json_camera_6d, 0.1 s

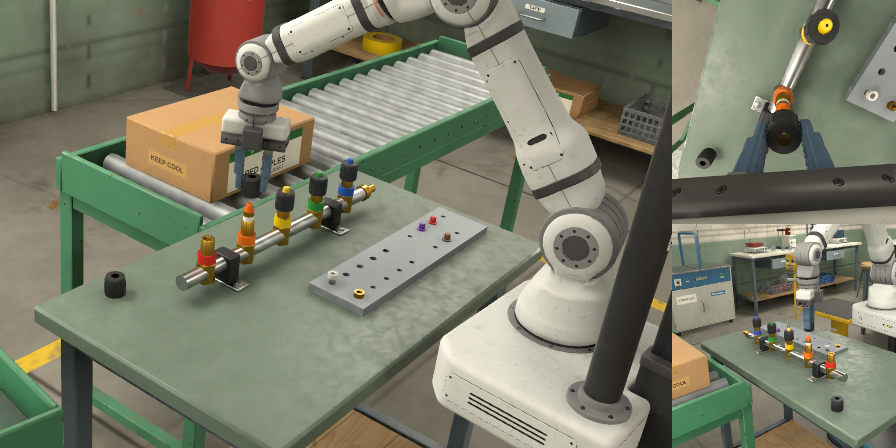R -148 -73 1630, -12 89 44, 99 15 -5, 33. Base. Camera 866, 12 -89 -45
{"arm": {"position": [-0.148, -0.073, 1.630], "rotation": [0.109, -0.431, 0.896, 0.987, 0.155, -0.045], "gripper": 0.033}, "base": [0.000, 0.000, 0.000]}

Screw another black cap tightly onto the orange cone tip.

{"arm": {"position": [-0.149, -0.066, 1.637], "rotation": [0.006, -0.456, 0.890, 0.993, 0.109, 0.049], "gripper": 0.020}, "base": [0.000, 0.000, 0.000]}
